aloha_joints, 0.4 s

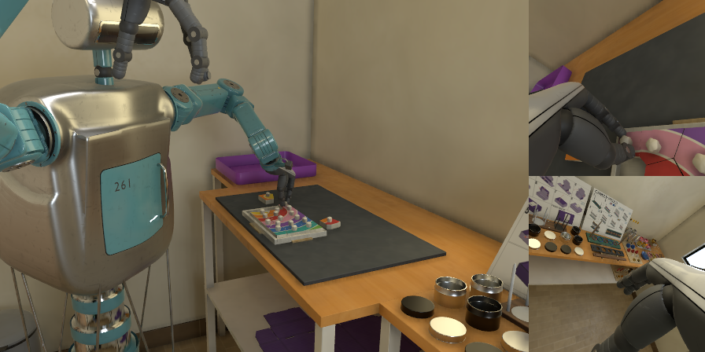R joints 123 53 -55 93 83 -115 36, 467 -322 474, 0 0 -100, 100 0 0, 96, tips 15 -12 123, 21 106 124, 4 106 125. L joints 58 96 -76 136 43 -93 132, 309 486 48, 0 0 -100, -12 -99 0, 6, tips 15 -31 125, 16 -59 126, 7 -45 62. Torso joints 270. Base. Camera 810 -779 496, -40 88 -26, 91 41 0
[1.004, 1.670, -1.333, 2.376, 0.751, -1.616, 2.310, 0.06, 0.015, -0.031, 0.125, 0.016, -0.059, 0.126, 0.007, -0.045, 0.062, 2.149, 0.917, -0.960, 1.623, 1.446, -2.004, 0.636, 1.00, 0.015, -0.012, 0.123, 0.021, 0.106, 0.124, 0.004, 0.106, 0.125, 0.270, 0.000, 0.000, 0.000]

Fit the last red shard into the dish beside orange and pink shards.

[1.022, 1.683, -1.307, 2.388, 0.776, -1.628, 2.275, 0.18, 0.015, -0.024, 0.124, 0.015, -0.069, 0.125, 0.007, -0.044, 0.069, 2.149, 0.917, -0.960, 1.623, 1.446, -2.004, 0.636, 1.00, 0.015, -0.012, 0.123, 0.021, 0.106, 0.124, 0.004, 0.106, 0.125, 0.270, 0.000, 0.000, 0.000]
